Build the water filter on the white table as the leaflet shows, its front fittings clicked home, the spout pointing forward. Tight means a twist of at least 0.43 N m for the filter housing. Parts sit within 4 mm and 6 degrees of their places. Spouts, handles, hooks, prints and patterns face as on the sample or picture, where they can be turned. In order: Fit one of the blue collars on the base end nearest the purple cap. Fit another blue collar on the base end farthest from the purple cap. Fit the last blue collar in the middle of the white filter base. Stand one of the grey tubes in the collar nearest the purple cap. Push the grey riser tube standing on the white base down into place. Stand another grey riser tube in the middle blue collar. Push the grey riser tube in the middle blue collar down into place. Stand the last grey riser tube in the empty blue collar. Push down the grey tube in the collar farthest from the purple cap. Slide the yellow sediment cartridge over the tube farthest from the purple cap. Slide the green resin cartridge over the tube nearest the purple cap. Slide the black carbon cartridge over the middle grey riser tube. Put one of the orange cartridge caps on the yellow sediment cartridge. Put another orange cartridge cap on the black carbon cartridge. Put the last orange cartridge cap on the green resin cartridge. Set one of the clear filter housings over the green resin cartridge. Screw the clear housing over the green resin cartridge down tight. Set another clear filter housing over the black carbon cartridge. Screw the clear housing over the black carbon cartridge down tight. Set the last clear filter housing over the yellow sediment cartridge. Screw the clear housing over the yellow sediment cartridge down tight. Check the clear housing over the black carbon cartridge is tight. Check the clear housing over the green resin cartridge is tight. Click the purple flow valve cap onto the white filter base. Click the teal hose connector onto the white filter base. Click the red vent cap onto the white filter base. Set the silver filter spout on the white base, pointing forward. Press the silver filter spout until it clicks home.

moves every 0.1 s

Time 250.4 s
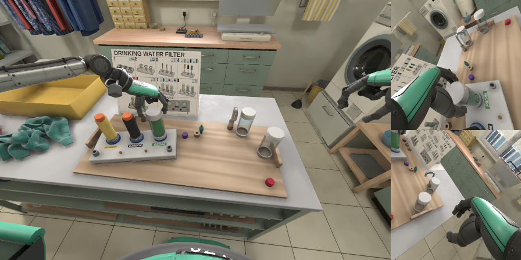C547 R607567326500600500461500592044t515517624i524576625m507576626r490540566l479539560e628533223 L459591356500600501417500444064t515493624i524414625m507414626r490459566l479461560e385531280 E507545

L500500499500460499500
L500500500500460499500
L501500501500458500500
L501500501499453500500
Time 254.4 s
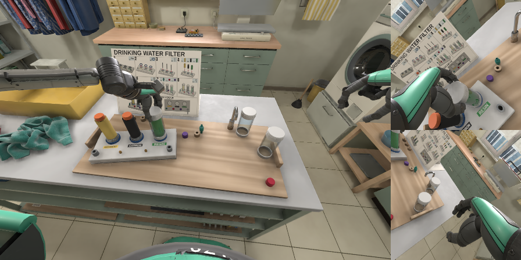C547 R607567326500600500461500592044t515517624i524576625m507576626r490540566l479539560e628533222 L459591355500600500471500404051t515486624i524421625m507420625r490458556l478458550e387524281 E507545

L500500499501543499500
L500499499500539499500
L500499499500538500500
L501499500500538500500
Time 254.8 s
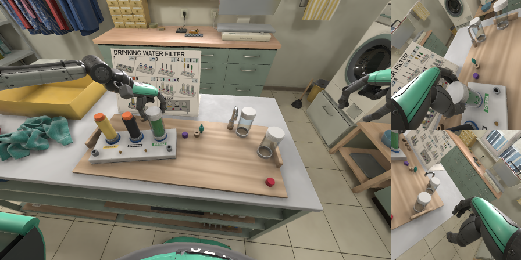C547 R607567326500600500461500592044t515517624i524576625m507576626r490540566l479539560e628533222 L459591355500600501423500437051t514486624i524421625m507420625r490457556l478458550e385527279 E507545

Re500500499 L501499500500539500500e507515511
L500499500500543500500
L500499500500549500500
L500499500501552500500
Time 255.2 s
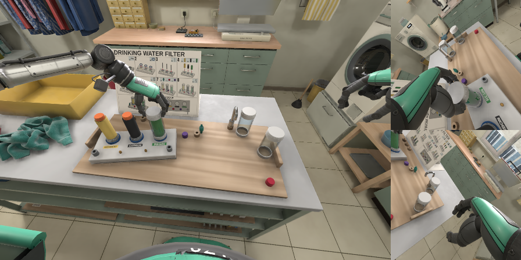C547 R607567326500600500461500592044t515517624i524576625m507576626r490540566l479539560e628533222 L459591355500600501400500499051t515487624i524421625m507421625r490457556l478458550e390533286 E507545

L500499500501552499500
L500499500500551500500e539502532
L500499500500549501500t501482497i499510499m499509498
L500499500500533501500t500493500i500504500m500504500
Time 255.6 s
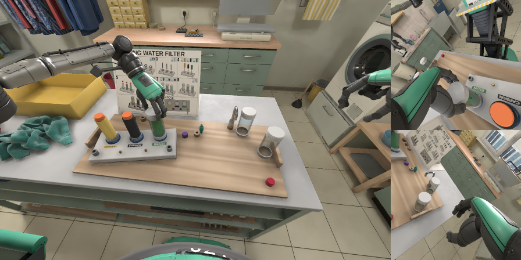C548 R607567326500600500461500592044t515517624i524576625m507576626r490540566l479539560e628533222 L459591355501600501424500565051t516487624i524421625m506421625r490457556l478458550e406535299 E507545

Lt500501500i500499500m500499500
Lt499501500
Lt499501500i500498500m500497500
Lt499501500i500498500m500497500
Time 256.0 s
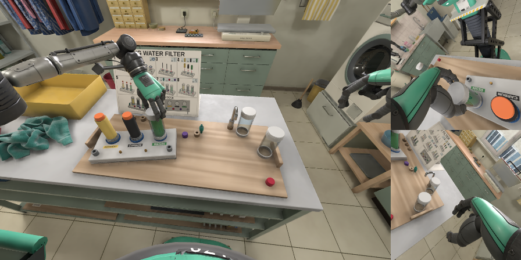C547 R607567326500600500461500592044t515517624i524576625m507576626r490540566l479539560e628533223 L459591355501600501427500568056t516490624i524419625m506419625r490457556l478458550e409535301 E507545

Lt499504500i500495500m500495500r500501501l500500501
Lr500502503l500502503
Lm500497500r500504505l501503504
Lt500501500r500502506l500501504
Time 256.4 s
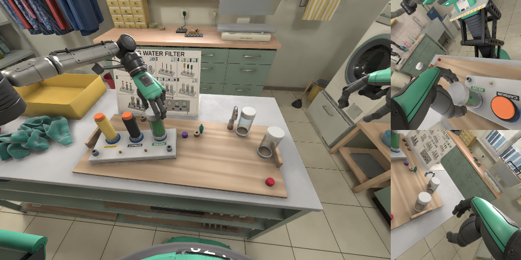C547 R607567326500600500461500592044t515517624i524576625m507576626r490540566l479539560e627533223 L459591355500600501427500568064t515493624i524415625m506414625r490460560l478461554e409535301 E507545

L500500500500498500500l501500503
L500500500500481500500r500500502l500500502
L500500500500460500500r500500502l500500502e466496477
L499499499500449499500r500500502l500500502
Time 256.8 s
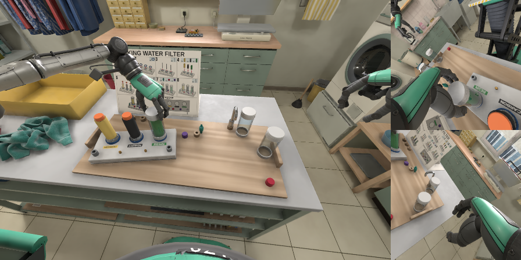C547 R607567326500600500461500592044t515517624i524576625m507576626r490540566l479539560e627533222 L459591356499600501407499536064t515493624i524415625m506414625r490460564l478460557e402535296 E507545

L499498498500447499500r500500502
L500500498500448499500r500500502l501500502e466492466
L501499499501449499500
L502499500501453499500
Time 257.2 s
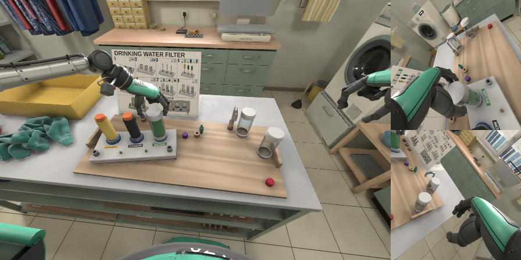C547 R607568326500600500461500592044t515517624i524576625m507576626r490540566l479539560e628533223 L459592356499600501408500461064t515493624i524415625m506414625r490460566l479460559e388532283 E507545

L501500499500458499500l500501501
L500499499500460499500
L500500499500461499500
L501500500500461500500
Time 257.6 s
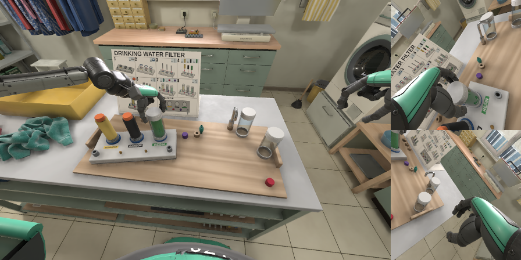C547 R607568326500600500461500592044t515517624i524576625m507576626r490540566l479539560e628533223 L459592355500600501445501416064t515493624i524415625m506414625r490460566l478461560e384530278 E507545

L501499501500459500500
L500499501500454500500
L500500501500450500500
L500499501500448500500e526493530
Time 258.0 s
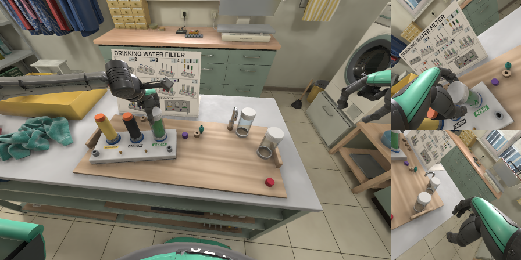C547 R607568326500600500461500592044t515517624i524576625m507576626r490540566l479539560e628533223 L459591355501600501512501401064t515493624i524415625m506414625r490460566l478461560e388529284 E507545

L499500501499447500500
L499500501499446501500
L500499501499446501500e541500532
L500500500499447501500
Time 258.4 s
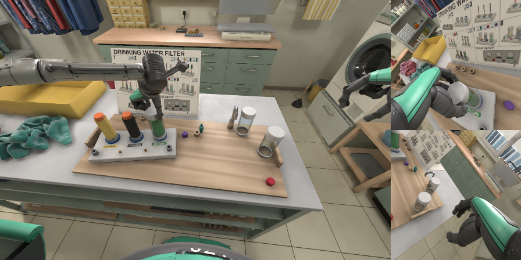C548 R607567326500600500461500592044t515517624i524576625m507576626r490540566l479539560e627533222 L459590356501600502579500439064t515493624i524415625m506414625r490460566l478461560e403527297 E507545

L500500499499447501500e540500523
L500501499498447500500e541488519
L500500500499455500500e536480513
L500499500499475501500
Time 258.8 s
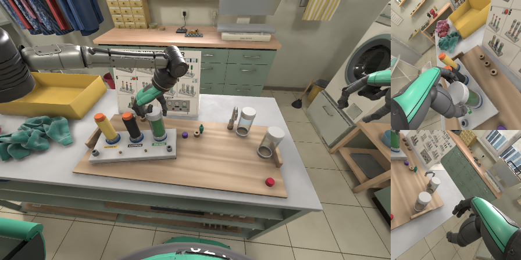C547 R607568326500600500461500592044t515517624i524576625m507576626r490540566l479539560e627533223 L459591356500600501600500503064t515493624i524415625m506414625r490460566l478461560e419525305 E507545

hold
hold
L499500499t500496500i500505500m500505500
Lt500495500i500506500
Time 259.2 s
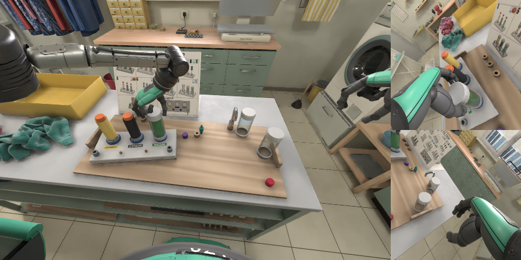C547 R607568326500600500461500592044t515517624i524576625m507576626r490540566l479539560e628533223 L459591355500600501600500505060t515492624i524417625m506416625r490460566l478461560e421524306 E507545

Lm500505500
Lt500496500i500505500m500505500
Lt500501500i500505500m500505500
Li499500500m500502500
